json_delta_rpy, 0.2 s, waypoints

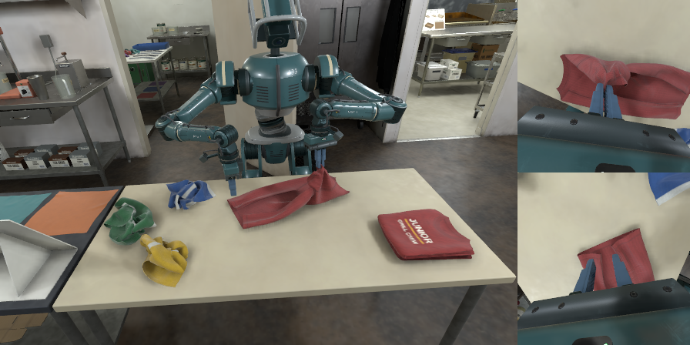R 459 -201 924, 1 0 -100, -99 -17 -1, 31. L 386 129 961, 10 3 -99, 30 -95 0, 4. Base. Camera 1312 -120 1524, -85 2 -53, 5 100 -5

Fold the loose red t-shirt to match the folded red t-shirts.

{"right": {"position": {"x": 0.2, "y": 0.1, "z": 0.0}}, "left": {"position": {"x": -19.8, "y": -7.8, "z": -11.1}, "rotation": {"roll": 0.2, "pitch": -2.0, "yaw": 0.0}, "grip": 0.05}, "base": {"forward": -0.2, "left": 0.0, "turn_left": 0.0}}
